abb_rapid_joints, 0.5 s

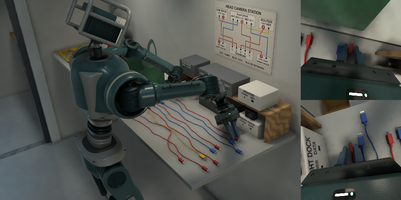R joints 87 17 -125 66 -100 84 -37, 541 -262 19, -1 -57 -82, -100 0 1, 21. L joints 86 28 -122 68 -107 83 -42, 540 337 17, -1 58 -82, 100 0 -1, 21. Torso joints 482. Base. Camera -390 -1240 933, 40 79 -46, 86 -49 -9
T_ROB_R: MoveAbsJ [87.3,17.5,-125.2,65.7,-99.9,83.7,-36.9], vmax, fine, tool0;
T_ROB_R: g_MoveTo 20.7;
T_ROB_L: MoveAbsJ [85.8,28.0,-121.6,68.2,-106.8,82.5,-42.1], vmax, fine, tool0;
T_ROB_L: g_MoveTo 20.7;
Set_torso [481.9];
Set_base [0.0,0.0,0.0];

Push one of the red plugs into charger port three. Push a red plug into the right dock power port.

T_ROB_R: g_MoveTo 0.0;
T_ROB_L: g_MoveTo 0.0;
Set_base [-0.1,-0.2,0.0];
